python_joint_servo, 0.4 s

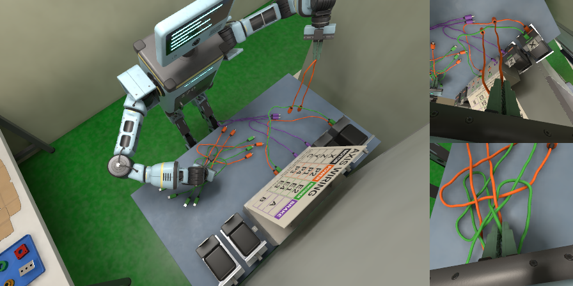R joints 96 55 -89 104 104 -69 -71, 434 -202 53, -20 43 -88, 91 41 -1, 5. L joints 146 71 -84 98 108 -96 151, 473 394 435, 42 -26 -87, 83 51 24, 3. Torso joints 441. Base. Camera 807 -381 1198, -37 23 -90, 64 76 -7
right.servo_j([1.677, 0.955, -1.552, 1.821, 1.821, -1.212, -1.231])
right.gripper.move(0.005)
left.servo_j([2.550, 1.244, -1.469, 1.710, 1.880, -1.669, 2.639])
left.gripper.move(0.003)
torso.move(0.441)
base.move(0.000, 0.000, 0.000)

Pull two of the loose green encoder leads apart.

right.servo_j([1.677, 0.955, -1.552, 1.821, 1.822, -1.212, -1.232])
right.gripper.move(0.000)
left.servo_j([2.577, 1.316, -1.406, 1.794, 1.828, -1.571, 2.638])
left.gripper.move(0.000)
